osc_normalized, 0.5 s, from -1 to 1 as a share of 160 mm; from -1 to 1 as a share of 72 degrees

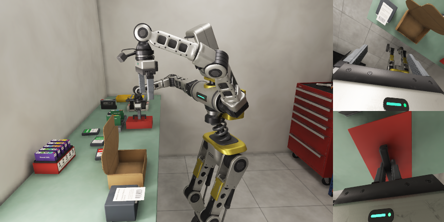R 357 -518 83, 0 0 -100, -33 -95 0, 16. L 490 277 452, 0 0 -100, 0 -100 0, 110. Base. Camera 685 1065 635, -31 -90 -30, -94 33 -3

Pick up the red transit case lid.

[-0.238, -0.240, 0.525, -0.003, -0.003, 0.209, 0.87, 0.000, 0.000, 0.000, 0.000, 0.000, 0.000, -1.00, 0.000, 0.000, 0.000]
